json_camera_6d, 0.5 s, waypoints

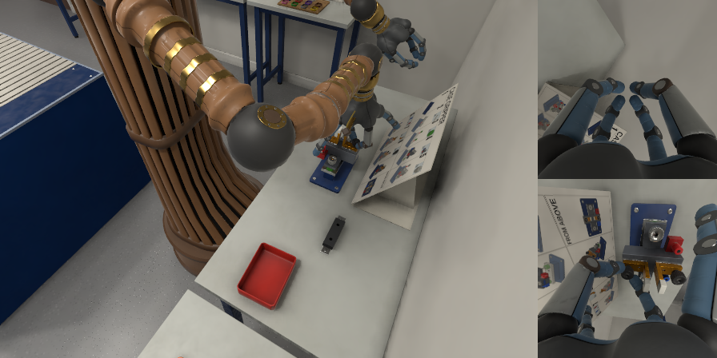R 274 -121 978, 15 58 80, -29 -75 60, 19, tips 0 -19 176, 133 0 167, -1 19 177, -134 0 167. L 531 -438 1135, 79 44 42, 32 -89 34, 19, tips 0 19 179, 20 0 179, 0 -19 179, -19 0 179. Base. Camera 845, 0 -63 -78
{"right": {"position": [0.274, -0.121, 0.978], "rotation": [-0.946, 0.319, -0.055, -0.287, -0.747, 0.600], "gripper": 0.019, "thumb": [0.000, -0.019, 0.176], "index": [0.133, 0.000, 0.167], "middle": [-0.001, 0.019, 0.177], "ring": [-0.134, 0.000, 0.167]}, "left": {"position": [0.531, -0.438, 1.135], "rotation": [-0.520, 0.136, 0.843, 0.318, -0.885, 0.339], "gripper": 0.019, "thumb": [0.000, 0.019, 0.179], "index": [0.020, 0.000, 0.179], "middle": [0.000, -0.019, 0.179], "ring": [-0.019, 0.000, 0.179]}, "base": [0.000, 0.000, 0.000]}

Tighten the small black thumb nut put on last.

{"right": {"position": [0.274, -0.120, 0.977], "rotation": [-0.981, 0.005, 0.194, 0.119, -0.773, 0.623], "gripper": 0.004, "thumb": [0.000, -0.014, 0.174], "index": [0.117, 0.000, 0.176], "middle": [0.000, 0.008, 0.171], "ring": [-0.120, 0.000, 0.175]}, "left": {"position": [0.532, -0.438, 1.135], "rotation": [-0.520, 0.136, 0.843, 0.318, -0.886, 0.339], "gripper": 0.019, "thumb": [0.000, 0.020, 0.179], "index": [0.020, 0.001, 0.179], "middle": [0.000, -0.020, 0.179], "ring": [-0.019, 0.000, 0.179]}, "base": [0.000, 0.000, 0.000]}
